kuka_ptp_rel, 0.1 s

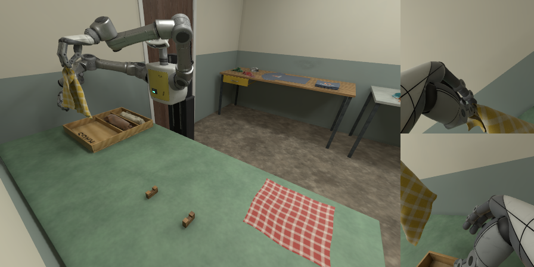R joints 88 66 -90 95 -62 12 -142, 695 -72 1020, 2 78 -63, 99 9 14, 53, tips 13 16 134, 25 86 135, 7 86 135, -12 86 131. L joints 141 61 -121 105 73 -45 82, 732 135 1268, 42 -2 -91, -91 6 -42, 0, tips 19 -50 131, 26 -62 137, 6 -50 132, -12 -51 132. Torso joints 604. Base. Camera 1040 1072 1410, -70 -51 -50, -60 80 3

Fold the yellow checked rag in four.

R: PTP_REL {A1 -0.43, A2 -0.01, A3 0.41, A4 -0.17, A5 0.25, A6 0.17, A7 -0.45}
R: GRIP(53.7)
L: PTP_REL {A1 -0.10, A2 -0.26, A3 0.03, A4 -0.22, A5 0.07, A6 0.01, A7 -0.02}
SET_base({forward -7.5, left 16.7, turn_left 0.01})
